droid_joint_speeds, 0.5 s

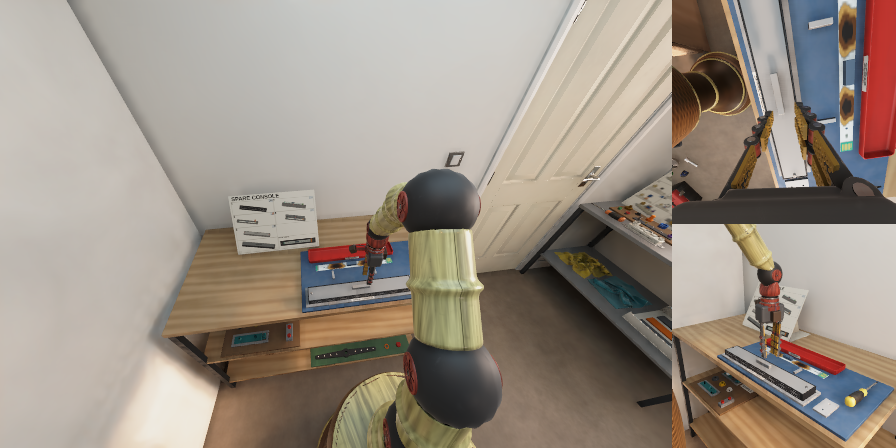R joints 21 12 28 103 2 37 89, 506 -174 113, 1 2 -100, 93 -38 0, 35. Torso joints 252. Camera 53 160 901, 69 -28 -67, -38 -93 0

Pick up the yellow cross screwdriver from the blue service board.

[0.52, 0.17, -0.05, -0.23, 0.32, 0.04, 0.39, 0.62, 0.000]
